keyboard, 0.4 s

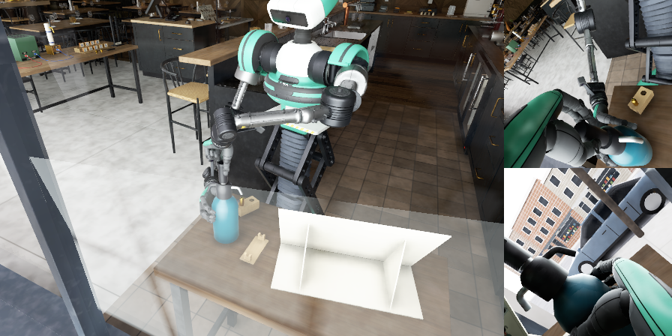R -82 676 866, 69 0 -73, -73 0 -69, 85, tips 16 -8 124, 21 92 125, 4 92 125, -13 91 122, -28 91 109. L -76 524 864, -1 100 0, 28 0 -96, 19, tips 17 -29 124, 24 -62 125, 5 -65 125, -10 -41 57, -21 -40 52. Base. Camera 802, 1 52 86, 100 -2 0

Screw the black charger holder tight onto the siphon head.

R> x15 L> r1 w1 e15 x15 ring 0 -2 0
